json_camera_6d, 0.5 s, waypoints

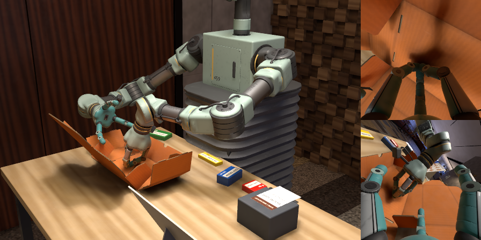R -218 16 1481, 62 30 -73, -71 -18 -68, 142, tips 0 -82 146, 71 41 146, -71 42 146. L -177 153 1469, -32 80 50, 95 26 18, 0, tips 0 2 144, 5 -6 147, -6 -6 145. Base. Camera 657, -1 -94 -34
{"right": {"position": [-0.218, 0.016, 1.481], "rotation": [0.332, -0.937, -0.105, -0.713, -0.177, -0.678], "gripper": 0.142, "thumb": [0.000, -0.082, 0.146], "index": [0.071, 0.041, 0.146], "middle": [-0.071, 0.042, 0.146]}, "left": {"position": [-0.177, 0.153, 1.469], "rotation": [-0.015, -0.534, 0.845, 0.948, 0.261, 0.181], "gripper": 0.000, "thumb": [0.000, 0.002, 0.144], "index": [0.005, -0.006, 0.147], "middle": [-0.006, -0.006, 0.145]}, "base": [0.000, 0.000, 0.000]}

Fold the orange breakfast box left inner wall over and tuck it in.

{"right": {"position": [-0.203, 0.020, 1.494], "rotation": [0.391, -0.919, -0.044, -0.686, -0.259, -0.680], "gripper": 0.142, "thumb": [0.000, -0.080, 0.146], "index": [0.070, 0.040, 0.146], "middle": [-0.070, 0.040, 0.146]}, "left": {"position": [-0.177, 0.161, 1.472], "rotation": [-0.016, -0.534, 0.845, 0.950, 0.255, 0.178], "gripper": 0.040, "thumb": [0.000, -0.022, 0.127], "index": [-0.028, 0.015, 0.114], "middle": [0.025, 0.015, 0.116]}, "base": [0.000, 0.000, 0.000]}
